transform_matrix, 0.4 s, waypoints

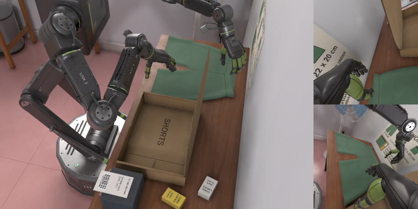R 351 -48 136, 0 1 -100, 72 70 0, 93, tips 15 -6 124, 21 100 125, 4 102 125, -12 101 122, -28 102 104. L 636 41 132, 0 0 -100, -65 76 0, 51, tips 15 -14 124, 20 -80 126, 4 -80 125, -12 -80 122, -27 -82 109. Base. Camera 552 -1055 1041, -14 67 -73, 98 20 0
right matrix: -0.699 0.715 -0.004 0.351 0.715 0.699 0.006 -0.048 0.007 0.002 -1.000 0.136; gripper: 0.093; thumb: 0.015 -0.006 0.124; index: 0.021 0.100 0.125; middle: 0.004 0.102 0.125; ring: -0.012 0.101 0.122; little: -0.028 0.102 0.104
left matrix: -0.756 -0.655 0.000 0.636 -0.655 0.756 0.005 0.041 -0.003 0.004 -1.000 0.132; gripper: 0.051; thumb: 0.015 -0.014 0.124; index: 0.020 -0.080 0.126; middle: 0.004 -0.080 0.125; ring: -0.012 -0.080 0.122; little: -0.027 -0.082 0.109
base: 0.000 0.000 0.000

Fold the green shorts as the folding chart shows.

right matrix: -0.699 0.715 -0.004 0.352 0.715 0.699 0.007 -0.044 0.008 0.003 -1.000 0.119; gripper: 0.079; thumb: 0.015 0.001 0.125; index: 0.021 0.093 0.126; middle: 0.004 0.094 0.125; ring: -0.012 0.093 0.122; little: -0.028 0.097 0.106
left matrix: -0.756 -0.655 0.001 0.640 -0.655 0.756 0.004 0.035 -0.004 0.003 -1.000 0.108; gripper: 0.053; thumb: 0.015 -0.013 0.124; index: 0.021 -0.081 0.126; middle: 0.004 -0.081 0.125; ring: -0.012 -0.081 0.122; little: -0.027 -0.083 0.109
